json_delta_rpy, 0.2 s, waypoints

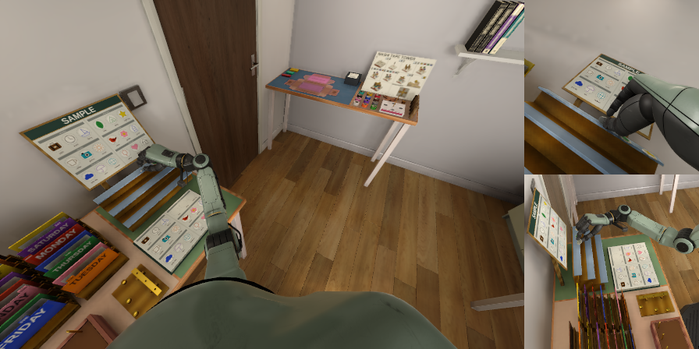R 825 54 168, 54 63 -56, 43 37 82, 0, tips 20 43 149, 22 69 150, 8 52 90, -13 48 80. Base. Camera 95 -45 722, 55 -38 -75, -57 -82 0

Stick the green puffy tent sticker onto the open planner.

{"arm": {"position": {"x": -20.3, "y": -7.9, "z": 5.1}, "rotation": {"roll": -2.5, "pitch": 2.4, "yaw": -1.4}, "thumb": {"thumb_x": -0.6, "thumb_y": 2.4, "thumb_z": -0.9}, "index": {"index_x": -0.1, "index_y": -0.1, "index_z": 0.0}, "middle": {"middle_x": 0.0, "middle_y": 0.0, "middle_z": 0.3}, "ring": {"ring_x": 0.0, "ring_y": 0.0, "ring_z": 0.2}}}
